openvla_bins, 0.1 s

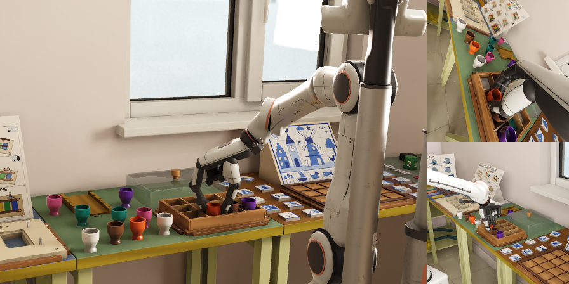R 1 165 1731, -8 95 31, -96 -15 24, 32, tips 21 38 176, 34 91 178, 9 91 178, -15 61 80, -31 60 73. Base. Camera 1382, 4 -97 -22

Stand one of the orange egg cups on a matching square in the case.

128 128 128 128 128 128 31 127 126 128 128 129 128 128 129 129 128 128 128 128 128 128 128 128 128
